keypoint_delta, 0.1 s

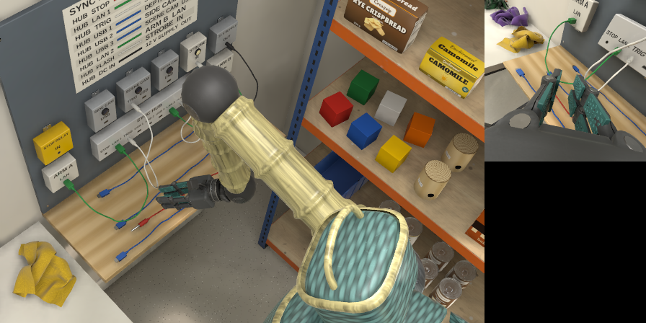R -50 1559 928, -86 50 11, 13 0 99, 24. Base. Camera 1696, 9 82 56, 99 -11 0

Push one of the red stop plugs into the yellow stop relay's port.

R486528512507505466493505466 B500500500
